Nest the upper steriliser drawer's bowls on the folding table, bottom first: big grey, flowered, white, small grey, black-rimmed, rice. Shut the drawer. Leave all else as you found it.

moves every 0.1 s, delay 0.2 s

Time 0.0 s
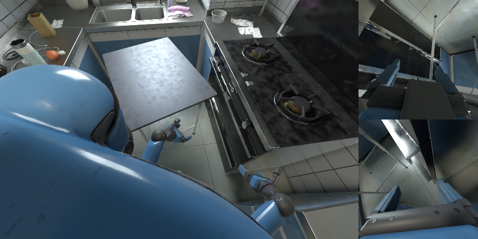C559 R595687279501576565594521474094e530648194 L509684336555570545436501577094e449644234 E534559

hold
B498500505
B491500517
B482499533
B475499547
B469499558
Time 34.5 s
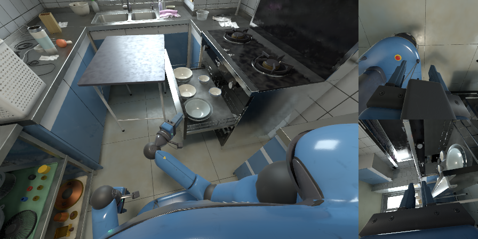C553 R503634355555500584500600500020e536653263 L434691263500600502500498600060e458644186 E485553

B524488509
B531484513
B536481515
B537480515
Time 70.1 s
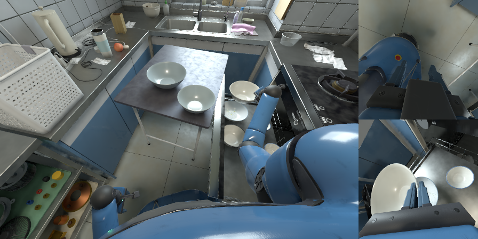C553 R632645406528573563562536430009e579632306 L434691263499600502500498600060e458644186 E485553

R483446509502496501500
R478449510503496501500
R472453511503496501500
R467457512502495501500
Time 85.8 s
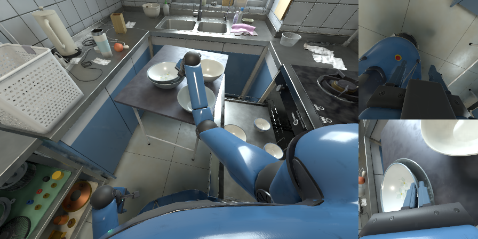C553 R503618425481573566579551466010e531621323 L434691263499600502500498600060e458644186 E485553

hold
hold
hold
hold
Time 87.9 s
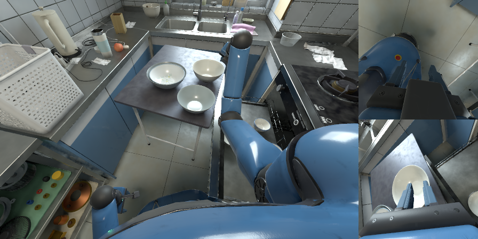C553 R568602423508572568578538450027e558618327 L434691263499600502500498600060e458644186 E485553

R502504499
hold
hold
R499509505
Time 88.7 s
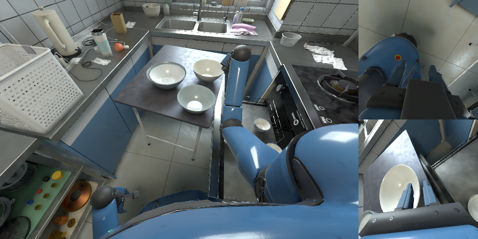C553 R570614426508572568578538450027e558622324 L434691263499600502500498600060e458644186 E485553

R498518509501500500473
R499510506
R500503502501501499500
hold
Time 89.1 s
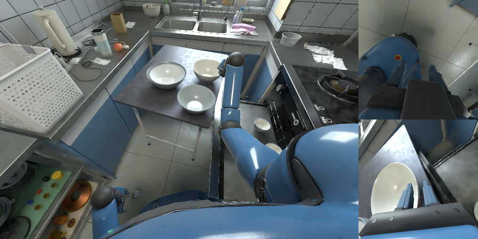C553 R570622430508572569578538451027e557623323 L434691263499600502500498600060e458644186 E485553

hold
hold
hold
hold
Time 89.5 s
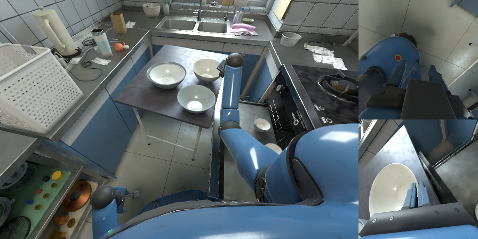C553 R569622430509572569578538450008e557623323 L434691263499600502500498600060e458644186 E485553

hold
R501497499 L500497500
R501491499e501492500 L500491500e500492500
R500482500e500483500 L500483500e500483500
R499472500e501478500 L500477499e500478500
R499468499e502477501 L500474499e500479501
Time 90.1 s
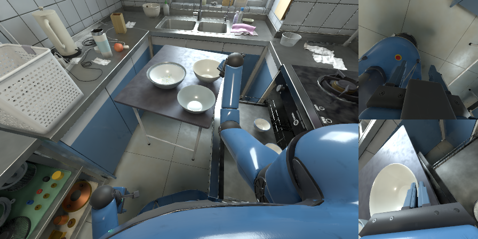C553 R570622429511573568578536449008e557621323 L434690263499600502500498600060e458643186 E485553

R499470499502500503500e502478501 L500476499e500480501
R499476499e501481499 L500480500e500480500
R500481499502500502500e501482498 L500483500e500479500
R500486500e500485497 L500488500e500481499
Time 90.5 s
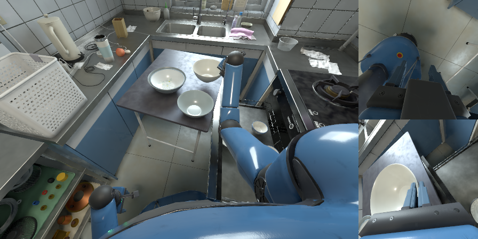C553 R570620430510572568578537450009e557621323 L434689263499600502500498600060e458643186 E485553

L500496499
hold
hold
hold
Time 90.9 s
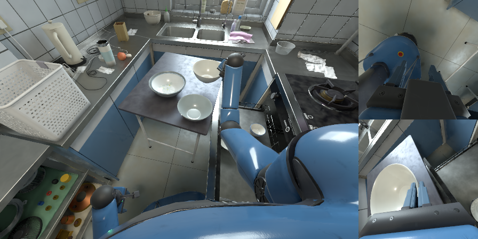C553 R570622430510572569578538450009e557623322 L434691263499600502500498600060e458644186 E485553

R499496499502500502500
R495493498502499502500
R486486497501497502500
R475478497501495502500
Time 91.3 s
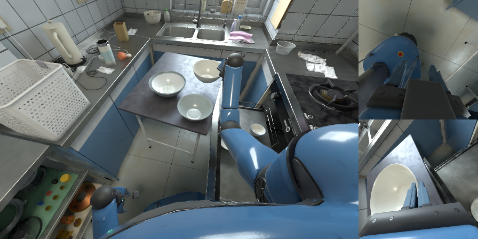C553 R569622430509572569578538450009e557623322 L434691263499600502500498600060e458644186 E485553

R464472497502494502500
R457471497502493502500
R453475496501492502500
R451482496501492502500
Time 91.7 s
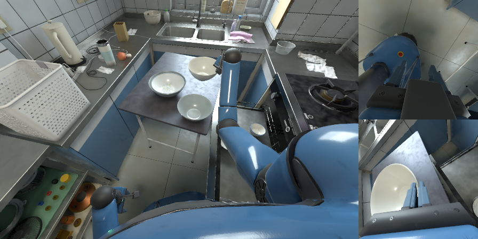C553 R557613429503571570582538457009e551620325 L434691263499600502500498600060e458644186 E485553

R449490496501493502500
R448496496501493502500
R447499496501492502500
R448500495501492502500
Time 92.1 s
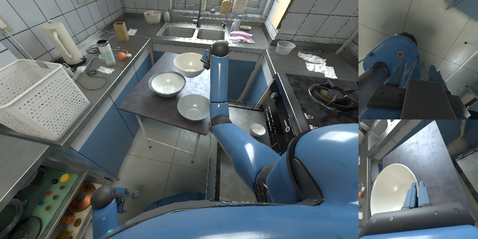C553 R535607427495572570586538466009e542618327 L434691263499600502500498600060e458644186 E485553

R450500495501493502500
R455500495501494502500
R465499496501495502500
R477498497501496502500
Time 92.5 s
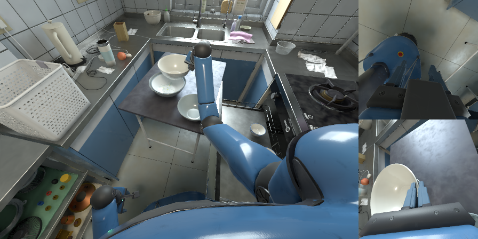C553 R513608426487572569589539476009e533618325 L434691263499600502500498600060e458644186 E485553

R490497498
hold
hold
hold
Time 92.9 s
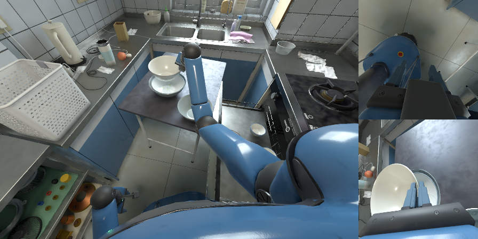C553 R505609425484571568590539481009e530617325 L434691263499600502500498600060e458644186 E485553

hold
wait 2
R500511499500500502500
R501525499499500501500
R501535499498500500500
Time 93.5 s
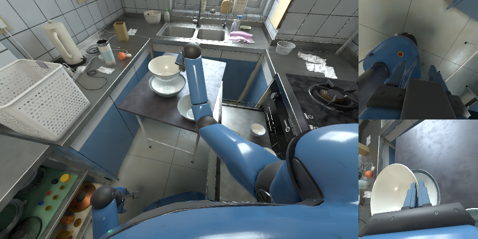C553 R505611425484571568590539480009e530618324 L434691263499600502500498600060e458644186 E485553

R501535499498500500500
R500529499
R500521499500499501500
R500516498
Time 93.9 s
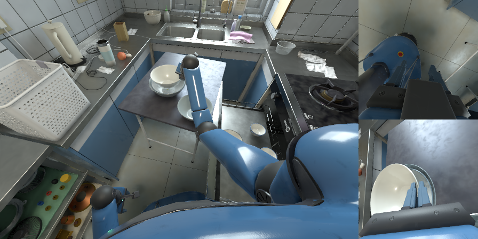C553 R505626425486574566591536479009e531623320 L434691263499600502500498600060e458644186 E485553

R500513498500500502500
R500507499
hold
R500499499
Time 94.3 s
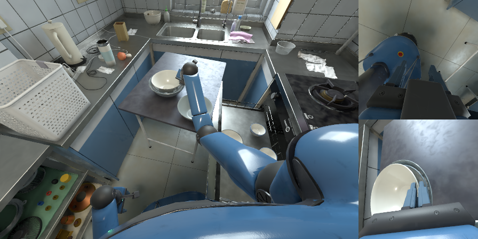C553 R505633425486574566591536479008e532626318 L434691263499600502500498600060e458644186 E485553

hold
R500500499500500499512
hold
hold
R500500500
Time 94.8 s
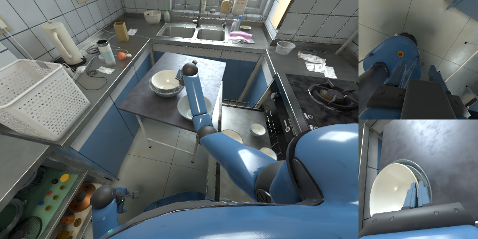C553 R505633425486574566591535479008e532626318 L434691263499600502500498600060e458644186 E485553

hold
hold
hold
hold
R505487495
